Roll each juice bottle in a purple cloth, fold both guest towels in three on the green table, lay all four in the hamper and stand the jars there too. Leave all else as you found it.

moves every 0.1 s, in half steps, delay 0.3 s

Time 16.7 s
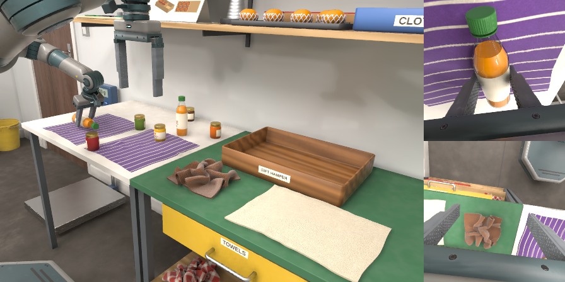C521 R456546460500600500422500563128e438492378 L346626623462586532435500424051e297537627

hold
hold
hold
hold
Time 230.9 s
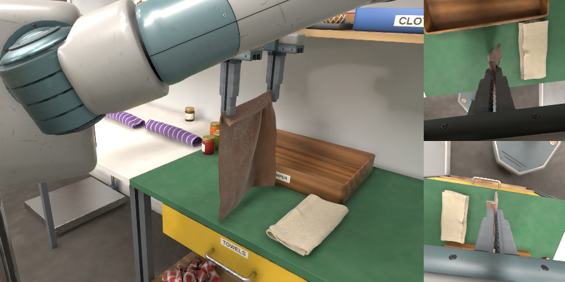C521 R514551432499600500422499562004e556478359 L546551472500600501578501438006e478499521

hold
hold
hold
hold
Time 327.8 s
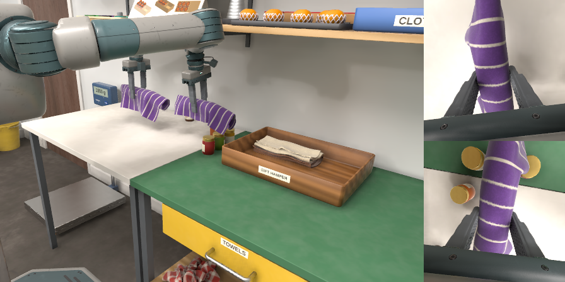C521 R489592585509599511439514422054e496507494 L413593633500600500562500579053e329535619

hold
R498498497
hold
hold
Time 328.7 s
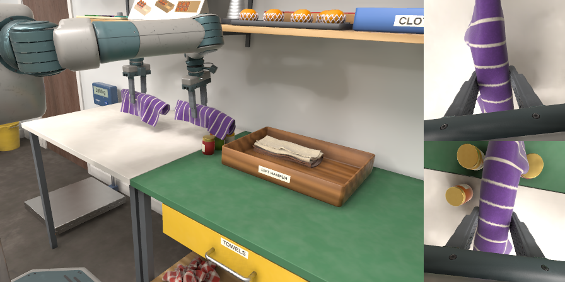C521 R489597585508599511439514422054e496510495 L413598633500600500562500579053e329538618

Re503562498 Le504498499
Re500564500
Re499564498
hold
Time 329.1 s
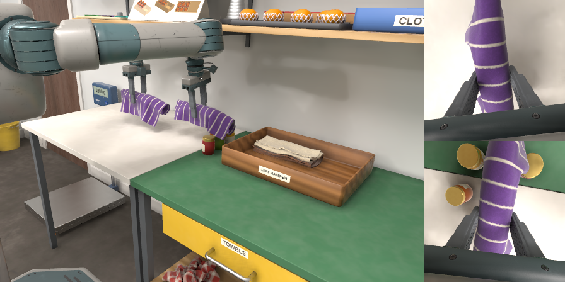C521 R489597585508599511439514422054e496514494 L413598633500600500562500579053e329538618

hold
hold
hold
hold
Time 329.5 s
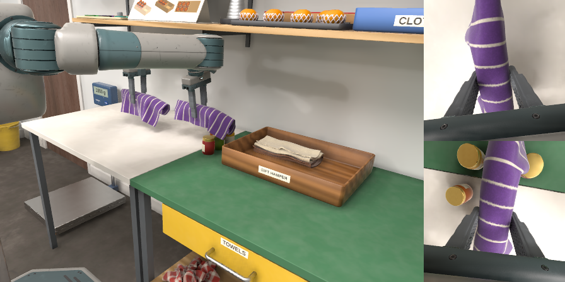C521 R489598585508599511439514422054e497523493 L413598633500600500562500579053e329538618

hold
B500498500
B500488500
B500474500
B501460501
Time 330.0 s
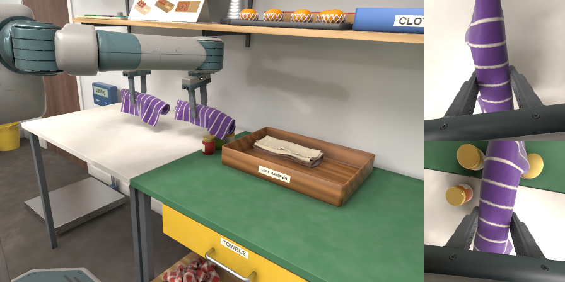C521 R489597585509599511439514422054e497524493 L413598633500600500562500579053e329538618

B501450501
B501444500
B501443500
B501447501
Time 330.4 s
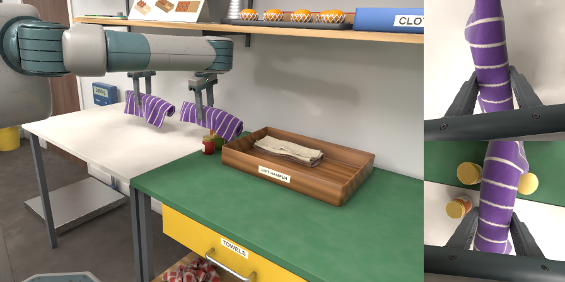C521 R502597575509599511439514422054e510524483 L425598623500600500561500579053e342538608

B500456501
B500467500
B500481500
R494494502 L494496502499500498500
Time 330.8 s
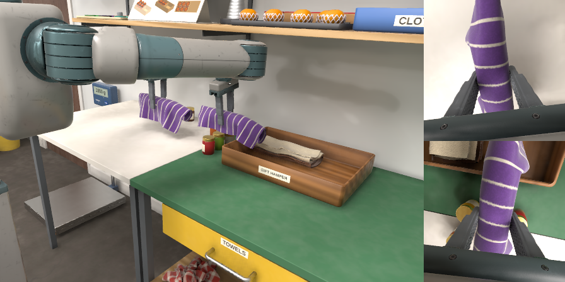C521 R521598561508599511439514422054e528524469 L444598609499600501561500579053e359538594

hold
B500500500
B500498500
hold
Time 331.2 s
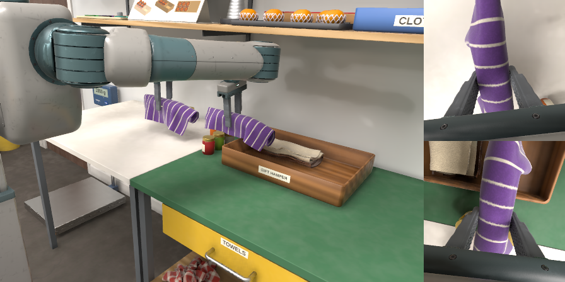C521 R524598558508599511439514422054e532524467 L447598606499600500561500579053e363538591

L503494493 B500497500
B500496500
B500495500
B500495500
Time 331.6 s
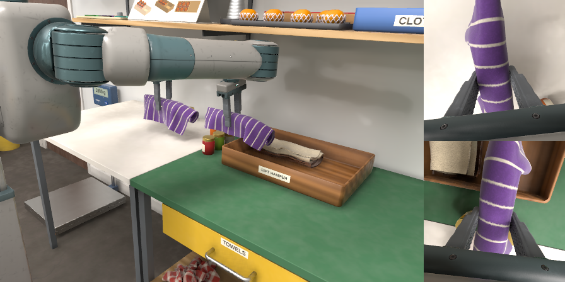C521 R524597558508599511439514422054e532524466 L448598606500600500561500579053e363538591

B501495501
B501494500
B500493500
B500493500
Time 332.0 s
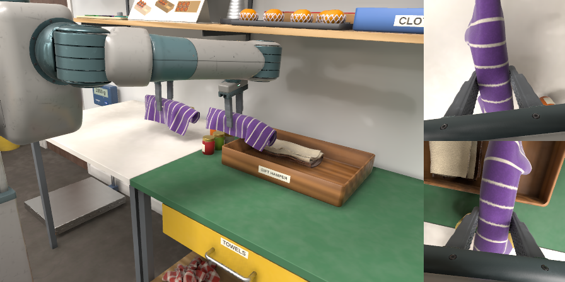C521 R526597556508599511439514422054e534524465 L449598604500600500561500579053e365538590

B500493500
B500492500
B500492500
B500491500
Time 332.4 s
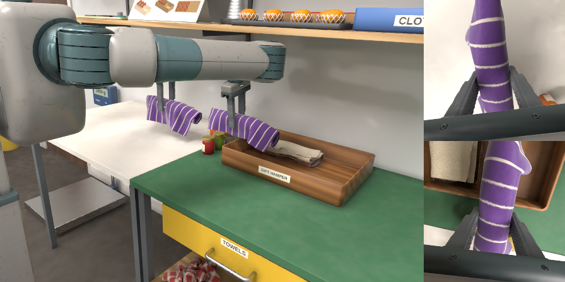C521 R528597555508599511439514422054e536524464 L451598603500600500561500579053e367538588

B500491500
B500491500
B500490500
B500490501
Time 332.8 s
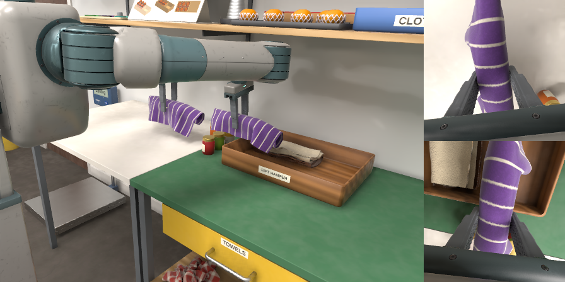C521 R531597553508599511439514422054e539524461 L454598601500600500561500579053e370538586

B500490501
B500490500
B500489500
B500489500
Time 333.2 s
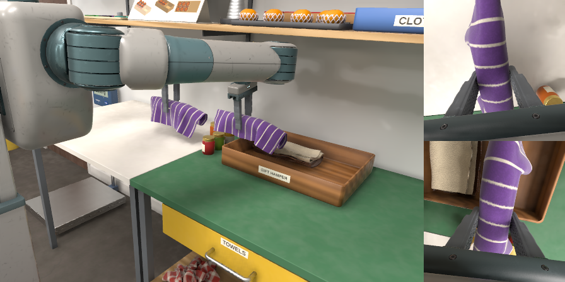C521 R534597550508599511439514422054e542524459 L457598598500600500561500579053e373538583

B501489500
B501489500
B500489500
B500489500
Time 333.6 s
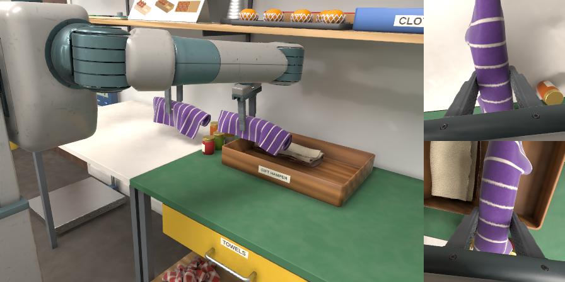C521 R539597547508599511439514422054e547524455 L462598595500600500561500579053e378538580

B500489500
B500489500
B500490500
B500490500
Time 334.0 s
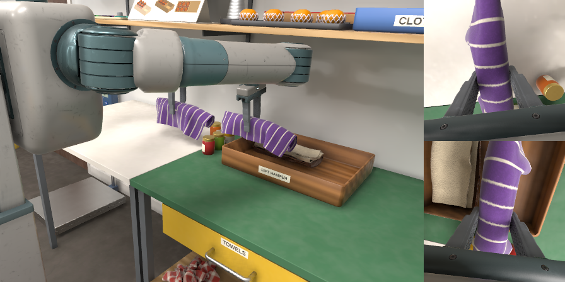C521 R542597544508599511439514422054e550524452 L466598592500600500561500579053e382538577

B500490500
B500490500
B500490500
B500490500
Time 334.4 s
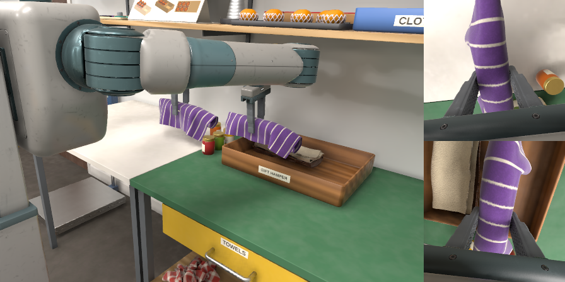C521 R546597542508599511439514422054e553524450 L469598589500600500561500579053e384538575

B500491500
B500491500
B501492500
B501492501
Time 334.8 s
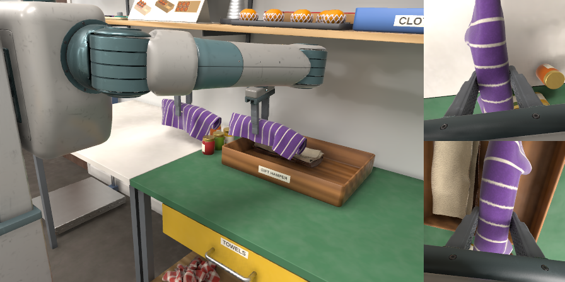C521 R549597539508599511439514422054e557524448 L472598587500600500561500579053e388538572

B500493500
B500493500
B500493500
B500494500
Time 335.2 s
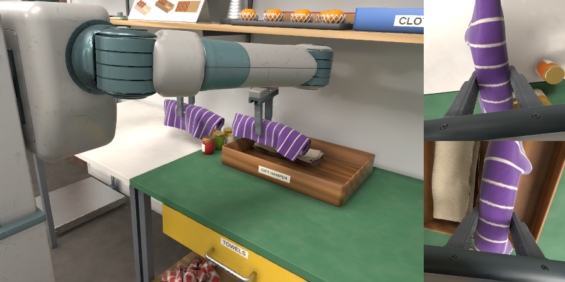C521 R552598537508599511439514422054e560524445 L475598585500600500561500579053e391538569

B500495500
B500495500
B500495500
B500496500
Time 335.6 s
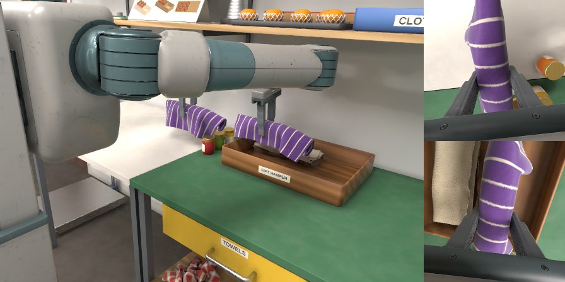C521 R554597535508599511439514422054e562524444 L477598583500600500561500579053e393538568

B500497500
B500498500
B500498500
hold
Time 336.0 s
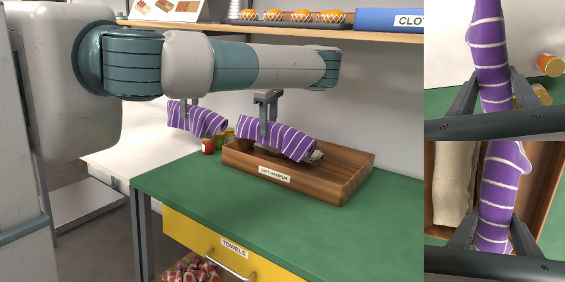C521 R556597534508599511439514422054e563524443 L479598582500600500561500579053e395538567

hold
B500496500
B500485500
B500470501
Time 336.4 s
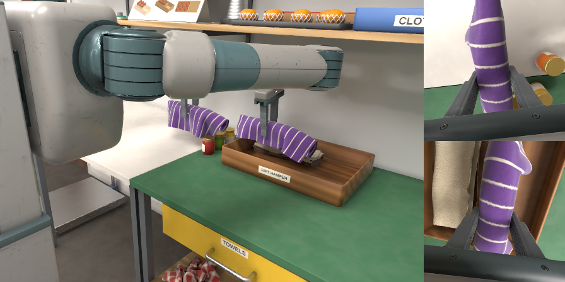C521 R556597534508599511439514422054e564524442 L479598581500600500561500579053e395538566

B501457501
B501448500
B501443500
B501442501
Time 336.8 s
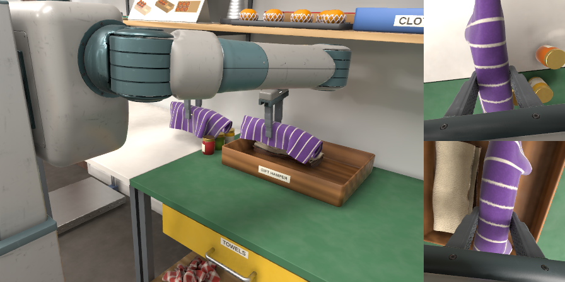C521 R562597529509599510440514421054e569524438 L485598577500600500561500579053e400538562

B501446501
B500454501
B500465500
B500479500
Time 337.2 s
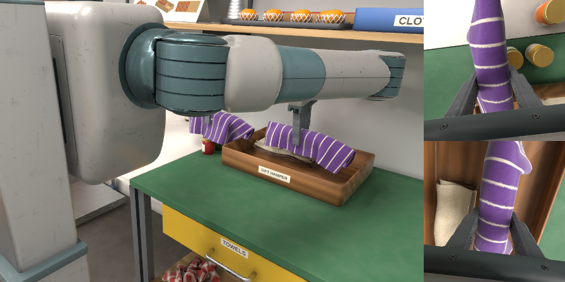C521 R583598513508599511439514422054e588524424 L506598561500600500561500579053e419538548

B501492500
hold
hold
hold
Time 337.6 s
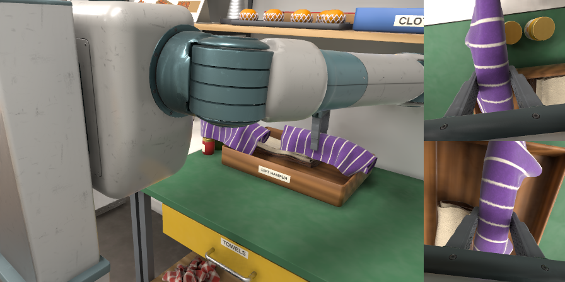C521 R594598505508599511440514422054e601524414 L516598552499600501561500579053e431538538

hold
hold
hold
hold
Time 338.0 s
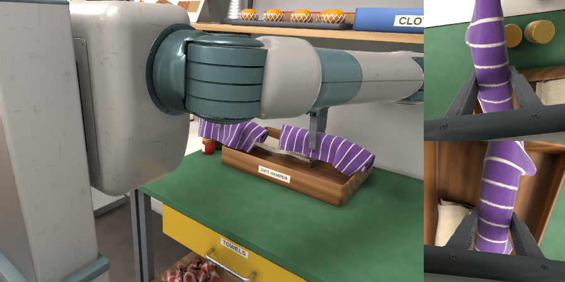C521 R593597506509599511440514421054e601524415 L515598554500600500561500579053e432538538

hold
hold
hold
hold
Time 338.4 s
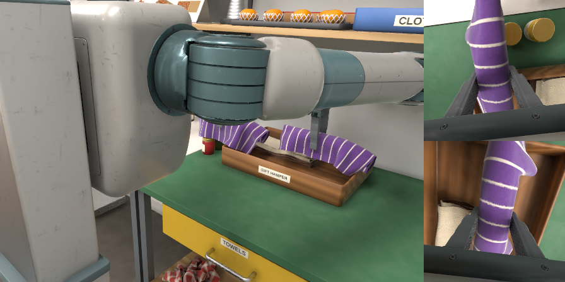C521 R593597506508599511440514421054e601524414 L516598553500600500561500579053e432538538

hold
hold
hold
hold
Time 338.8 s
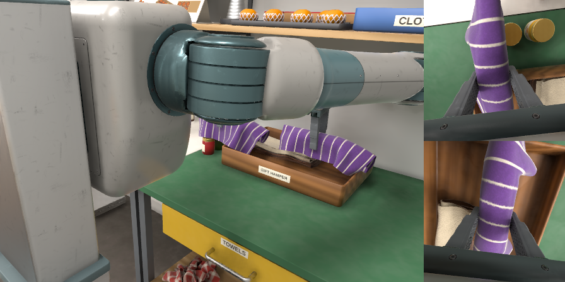C521 R593597506508599511440514421054e601524414 L516598553500600500561500579053e432538538

hold
hold
hold
hold
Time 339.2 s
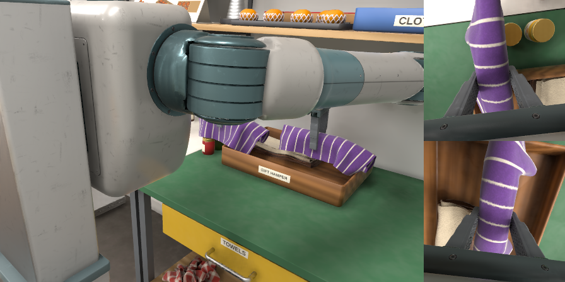C521 R593597506508599511440514421054e601524414 L516598553500600500561500579053e432538538

R495502521
R490510546
R485516566
R486522575
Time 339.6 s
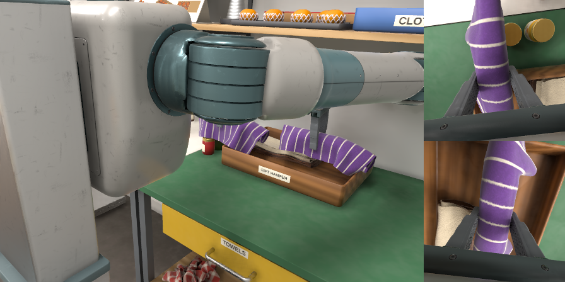C521 R593597506508599511440514421054e601524414 L516598553500600500561500579053e432538538

R492536578502502499500
R499552573
R502564552
R499568527
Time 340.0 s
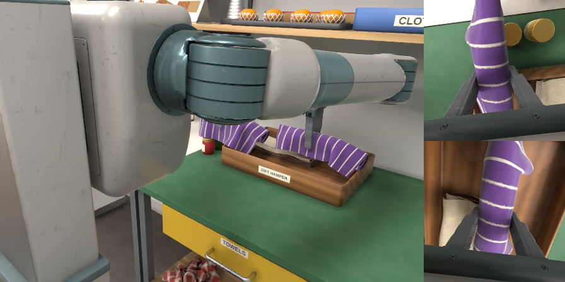C521 R591601517508599510440513421054e595526423 L516598553500600500561500579053e432538538

R491560497
R479552476e503528491
R472544463
R471542461
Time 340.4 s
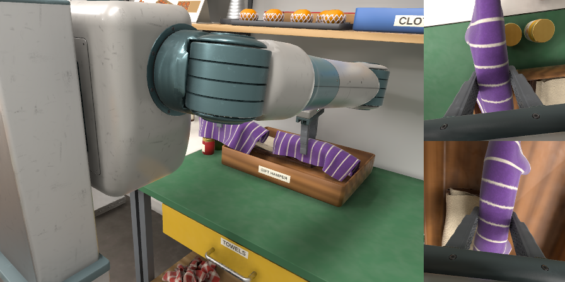C521 R591613525508599511439514422054e587534432 L516598554500600500561500579053e432538538

R476540468
R483536475
R489530483
R493524490
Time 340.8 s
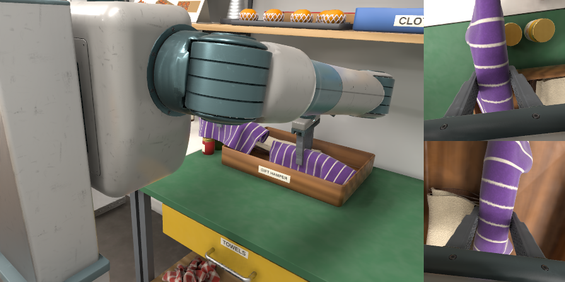C521 R587620520509599511439514422054e589537428 L515598553500600500561500579053e432538538

hold
R498504497
hold
hold
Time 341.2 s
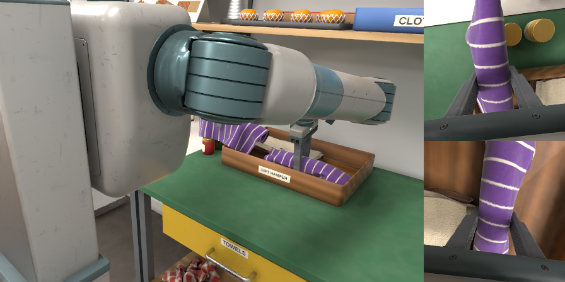C521 R585625518508599511439514422054e590540427 L516598553500600500561500579053e432538538

hold
hold
hold
R499496496
R501494494
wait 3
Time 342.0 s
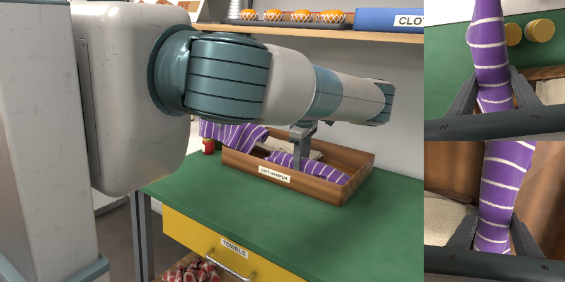C521 R585626518508599511439514422054e589540427 L516598553500600500561500579053e432538538

hold
R499496498
R499500498
R499502498
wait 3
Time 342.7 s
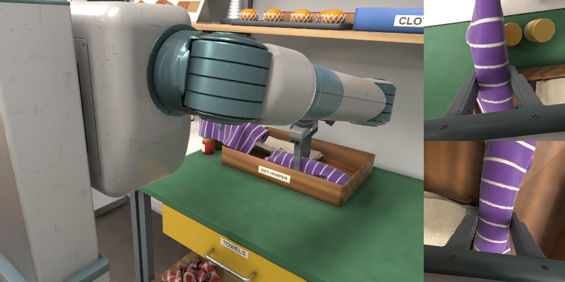C521 R586626518508599511439514422054e590540427 L516598553500600500561500579053e432538538

hold
hold
R499498496
R499502496
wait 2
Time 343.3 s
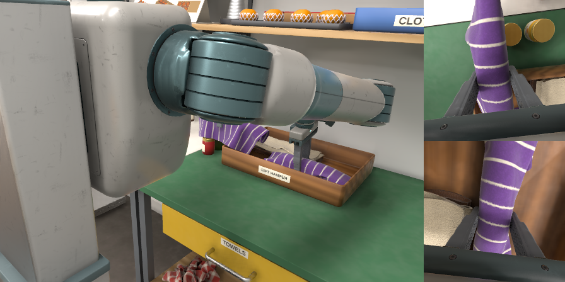C521 R586626518508599511439514422054e589541427 L516598553500600500561500579053e432538538

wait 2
R499498498500500500510
R499496498500500500507
hold
R498496497500500500503
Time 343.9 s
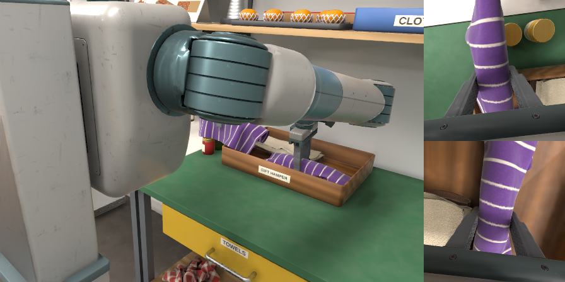C521 R586627518509599511439514422054e589541427 L515598553500600500561500579053e432538538

hold
R499494496
R498474494
R497448492
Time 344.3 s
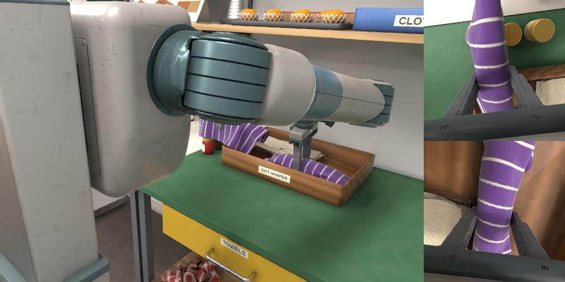C521 R586627518509599511439514422064e589541427 L516598553500600500561500579053e432538538

R494430492
R495418489500500500503e514454493
R499406481
R504398478
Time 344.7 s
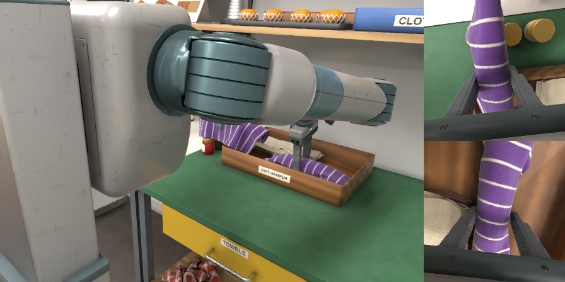C521 R585624518509599511439514422064e590540427 L516598553500600500561500579053e432538538

R504420478
hold
hold
hold
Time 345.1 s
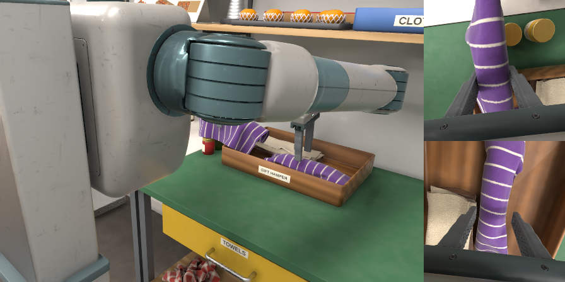C521 R585608515509599511439514422067e595530423 L516598553500600500561500579053e432538538

R501496497
hold
hold
hold
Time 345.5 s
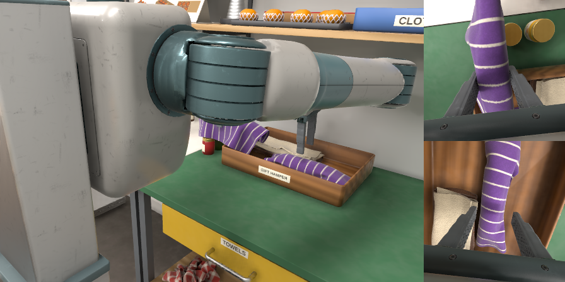C521 R586604514509599511439514422067e595528423 L516598553500600500561500579053e432538538

R524496489502500499500 L529496475
R550496481505500497500 L561496454
R571494473507500496500 L588496433
R579494470507500496500 L597496426
R582492471507500496500e523498463 L599496425
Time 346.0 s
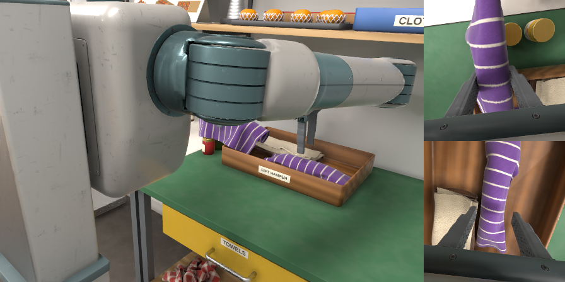C521 R586604514509599511439514422067e596528423 L516598553500600500561500579053e433538538

R580492472507500496503e521496464 L597496426
R580492472e520492465 L595496426
R579492470505500494500e519496468 L595496426
R580492472505500494500 L595496426
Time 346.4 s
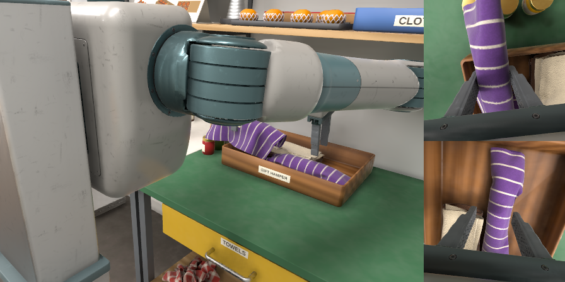C521 R598603510511598514439518422067e600528416 L531598542499600500561500579053e447539534

R580492472505500494500 L597496426
R580492472507500496500 L597496426501502497500
R579492470507500496503 L596496428e600488437
R579492470507500496500 L596496428e598486431
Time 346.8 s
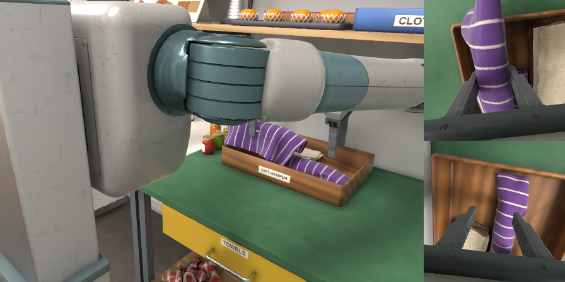C521 R613602505514597518440522423070e605527408 L549598530499600500561500579053e466538526

R576492473505500494500 L593498430e599484425
R561494480 L579508439
R547494490504500495503 L567518449
R533494495505500497500 L555528460
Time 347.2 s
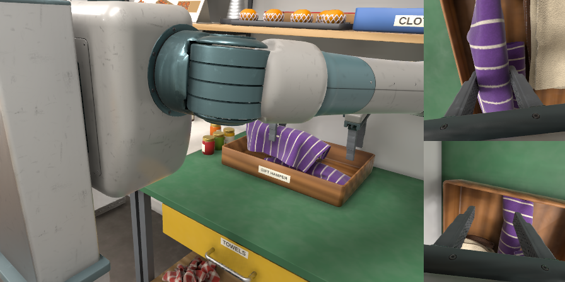C521 R625602502515597520441526424073e607527403 L563598520500600500561500579053e478537519

R526494499507500496500 L547532466
R518496498 L532522476
L518510483
hold
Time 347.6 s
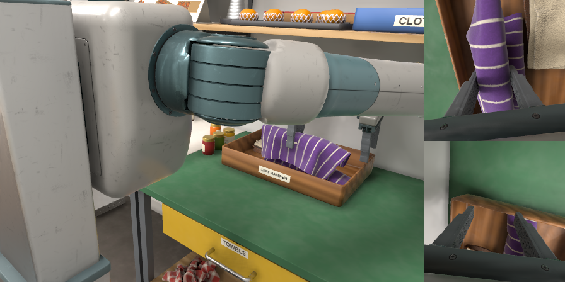C521 R634601499517596523441529424076e608527400 L576601511500600500561500579053e490536508

L498496497500500500500
hold
hold
hold
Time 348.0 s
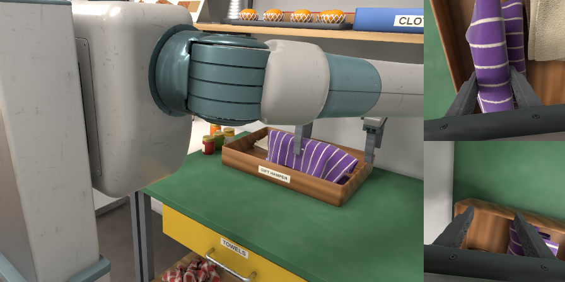C521 R637601499518595525442531425076e609528398 L580605508500600500561500579053e494537503

hold
hold
R496496501 L496494501
R494496502
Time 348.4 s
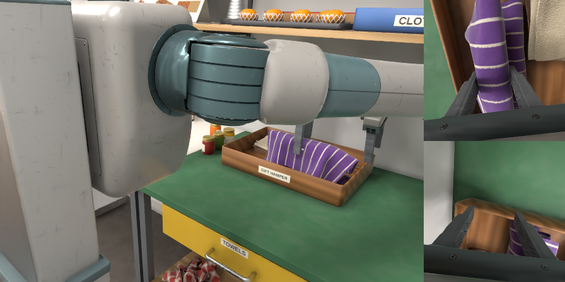C521 R637601499519595525442531425076e609528398 L580605508500600500561500579053e495537503

hold
hold
hold
hold
